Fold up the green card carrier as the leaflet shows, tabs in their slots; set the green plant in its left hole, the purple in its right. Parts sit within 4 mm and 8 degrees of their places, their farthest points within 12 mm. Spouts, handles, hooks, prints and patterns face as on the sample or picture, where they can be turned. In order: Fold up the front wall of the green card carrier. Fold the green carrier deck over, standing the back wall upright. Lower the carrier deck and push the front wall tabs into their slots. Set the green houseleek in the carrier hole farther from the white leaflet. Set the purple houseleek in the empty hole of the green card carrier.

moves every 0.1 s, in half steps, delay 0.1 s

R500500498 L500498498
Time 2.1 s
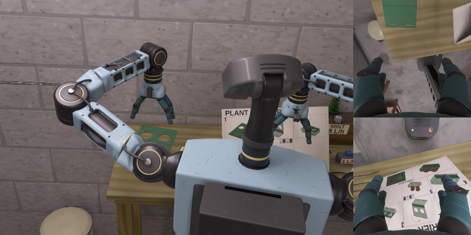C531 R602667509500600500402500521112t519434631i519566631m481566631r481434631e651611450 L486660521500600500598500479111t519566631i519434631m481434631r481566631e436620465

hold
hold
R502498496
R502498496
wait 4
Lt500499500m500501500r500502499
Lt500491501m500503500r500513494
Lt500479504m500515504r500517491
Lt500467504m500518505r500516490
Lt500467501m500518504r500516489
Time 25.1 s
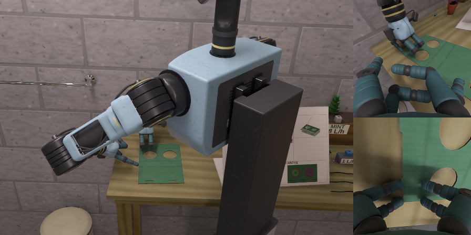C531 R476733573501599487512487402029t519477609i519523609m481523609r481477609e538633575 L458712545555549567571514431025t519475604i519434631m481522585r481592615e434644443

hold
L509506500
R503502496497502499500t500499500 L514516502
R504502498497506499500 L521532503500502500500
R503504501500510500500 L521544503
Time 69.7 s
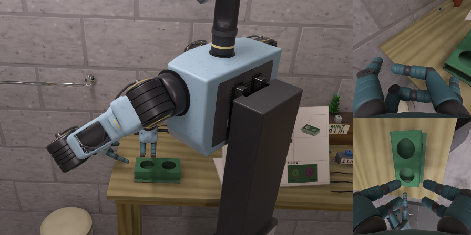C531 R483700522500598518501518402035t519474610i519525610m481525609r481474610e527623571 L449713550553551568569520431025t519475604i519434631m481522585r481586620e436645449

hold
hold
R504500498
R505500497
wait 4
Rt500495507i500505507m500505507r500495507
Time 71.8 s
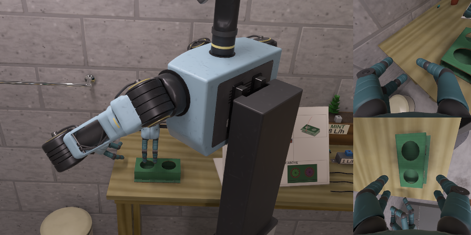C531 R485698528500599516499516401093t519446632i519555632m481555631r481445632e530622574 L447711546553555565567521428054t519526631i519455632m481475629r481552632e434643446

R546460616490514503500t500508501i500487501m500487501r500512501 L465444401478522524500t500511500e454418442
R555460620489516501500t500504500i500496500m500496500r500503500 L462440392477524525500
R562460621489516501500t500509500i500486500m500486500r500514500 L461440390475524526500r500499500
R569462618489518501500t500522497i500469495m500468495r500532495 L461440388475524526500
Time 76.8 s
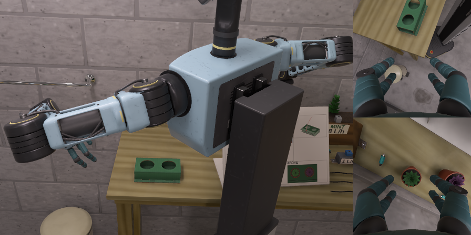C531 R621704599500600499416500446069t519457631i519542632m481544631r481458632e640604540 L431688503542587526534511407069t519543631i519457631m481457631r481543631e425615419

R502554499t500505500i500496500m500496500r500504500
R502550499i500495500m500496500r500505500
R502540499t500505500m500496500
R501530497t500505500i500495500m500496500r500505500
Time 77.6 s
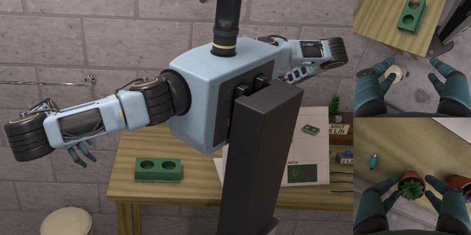C531 R622716599500600499416500446048t519468631i519532631m481535631r481467631e637608547 L431689503542587526534511407069t519543631i519457631m481457631r481543631e425615419

Rt500505500i500494500m500495500r500506500
Rt500502500i500499500m500495500r500501500
Rt500502499i500496499m500496499r500504499
Rt500506498i500490498m500492498r500509498
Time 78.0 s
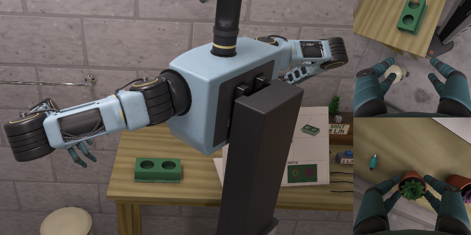C531 R622716599500600499416500446043t519471632i519530632m481531632r481470632e637608547 L431689503542587526534511407069t519543631i519457631m481457631r481543631e425615419

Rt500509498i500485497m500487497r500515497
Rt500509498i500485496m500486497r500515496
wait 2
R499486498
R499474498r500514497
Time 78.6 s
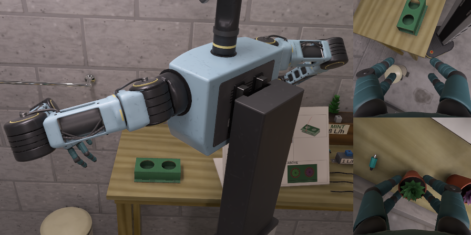C531 R622716599500600499416500446040t519473631i519529631m481530631r481471631e637608547 L431689503542587526534511407069t519543631i519457631m481457631r481543631e425615419

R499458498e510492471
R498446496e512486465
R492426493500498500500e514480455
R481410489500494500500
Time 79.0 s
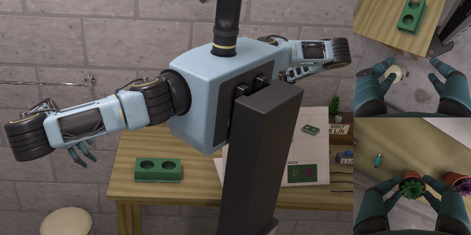C531 R621709599500600500416500446038t519474630i519528631m481531631r481471631e639607543 L431689503542587526534511407069t519543631i519457631m481457631r481543631e425615419

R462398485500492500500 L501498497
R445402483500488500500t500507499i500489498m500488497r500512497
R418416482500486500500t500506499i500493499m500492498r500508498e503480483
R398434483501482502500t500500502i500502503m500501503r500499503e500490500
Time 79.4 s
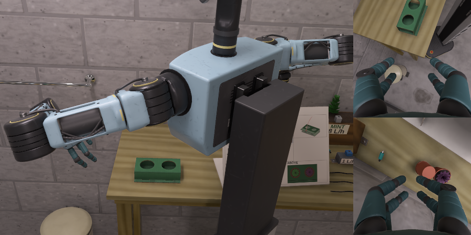C531 R615693597501600500419501442016t519482629i519514628m481516628r481485628e640601536 L431688503542587526534511407069t519543631i519457631m481457631r481543631e425615419

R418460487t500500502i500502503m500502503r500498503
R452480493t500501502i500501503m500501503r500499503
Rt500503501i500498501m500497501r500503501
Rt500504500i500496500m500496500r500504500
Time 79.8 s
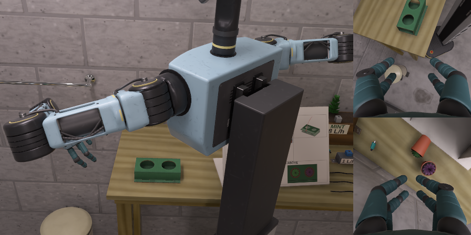C531 R603687595501600500423501436016t519483631i519515630m481517631r481485631e640600537 L431688503542587526534511407069t519543631i519457631m481457631r481543631e425615419

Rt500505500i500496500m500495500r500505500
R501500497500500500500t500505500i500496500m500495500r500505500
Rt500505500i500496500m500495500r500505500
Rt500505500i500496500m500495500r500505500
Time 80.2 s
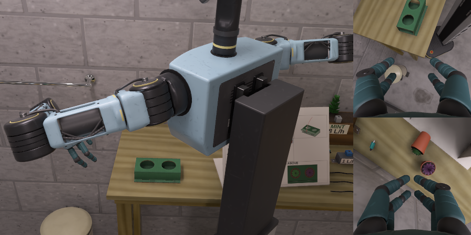C531 R602687595500600500423500436005t519489631i519510631m481511631r481491631e640600537 L431688503542587526534511407069t519543631i519457631m481457631r481543631e425615419

R502498499t500494500i500507500m500506500r500492500
R511498499500502500500t500480500i500520500m500519500r500479500
R524500499500504500500t500471500i500531500m500531500r500468500
R545508500500506500500t500469500i500531500m500531500r500468500
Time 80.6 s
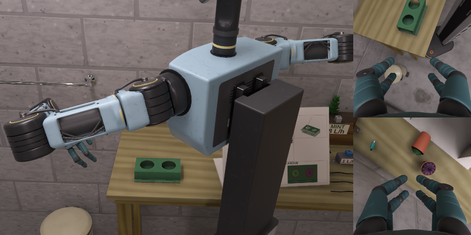C531 R603687596500600500423500437026t519478631i519520631m481520631r481480631e640600537 L431688503542587526534511407069t519543631i519457631m481457631r481543631e425615419

R563516502500510500500
R574528506500512500500
R574538506500514500500e502510495
R563550507500512500500e500516504
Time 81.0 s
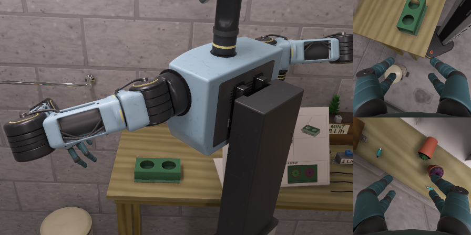C531 R613690596500600500419500441076t519453631i519545631m481545631r481454631e641599535 L431688503542587526534511407069t519543631i519457631m481457631r481543631e425615419

R549556505e500520509
R533550504502506499500
R521536501
R511520499m500501500
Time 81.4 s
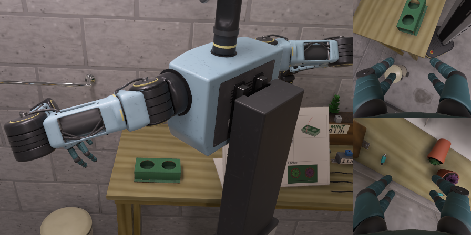C531 R621699598500600500416499445078t519453631i519546631m481546631r481453631e640602536 L431688503542587526534511407069t519543631i519457631m481457631r481543631e425615419

hold
hold
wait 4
R493498495500496500500
R482496491500492500500
